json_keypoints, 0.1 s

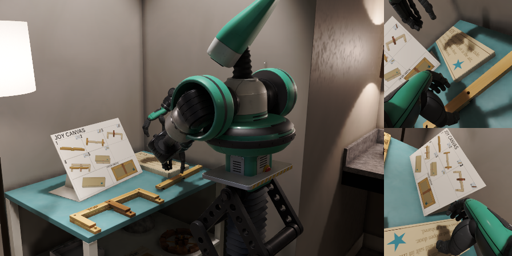R 676 -228 190, 1 0 -100, 59 81 0, 60, tips 15 9 124, 21 84 125, 4 84 125, -13 85 122, -27 87 109. L 481 -172 66, 0 0 -100, -100 -2 0, 58, tips 15 -10 124, 21 -83 125, 4 -83 126, -12 -84 121, -28 -85 109. Base. Camera -706 1076 676, 64 -73 -23, -75 -66 1
{"right": {"points": [675.4, -227.6, 310.2, 652.7, -260.2, 190.1, 699.8, -195.7, 190.3], "thumb": [15.0, 9.1, 124.5], "index": [21.3, 83.9, 124.9], "middle": [4.1, 83.9, 125.2], "ring": [-12.8, 84.9, 121.9], "little": [-27.4, 87.2, 109.4]}, "left": {"points": [481.0, -172.1, 186.2, 442.2, -173.3, 66.2, 520.1, -171.6, 66.3], "thumb": [15.2, -10.4, 124.4], "index": [21.1, -83.2, 125.1], "middle": [4.1, -83.3, 125.7], "ring": [-12.4, -83.8, 121.2], "little": [-27.6, -85.3, 109.3]}, "base": [0.0, 0.0, 0.000]}

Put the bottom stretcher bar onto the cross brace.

{"right": {"points": [675.6, -227.9, 309.8, 652.7, -260.6, 189.7, 700.0, -195.9, 189.9], "thumb": [15.4, 9.0, 124.4], "middle": [4.2, 84.7, 125.1], "ring": [-12.8, 84.4, 122.0], "little": [-26.8, 86.6, 109.2]}, "left": {"points": [482.7, -171.0, 152.8, 448.6, -172.0, 32.8, 517.1, -170.5, 32.9], "thumb": [15.2, -15.4, 124.4], "index": [21.1, -78.2, 125.1], "middle": [4.1, -78.3, 125.7], "ring": [-12.4, -78.8, 121.2], "little": [-27.7, -80.3, 109.3]}, "base": [0.0, -0.1, 0.000]}
